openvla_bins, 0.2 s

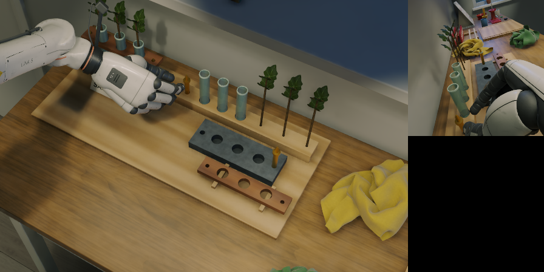R -74 -127 1430, 59 2 81, 61 64 -47, 5, tips 22 47 176, 22 86 178, 9 62 105, -14 57 94, -30 55 85. Camera 1194, 0 -58 -81

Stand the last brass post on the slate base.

132 127 133 128 128 128 10 128 128 128 128 128 128 128 128 128 128 128 128 128 128 128
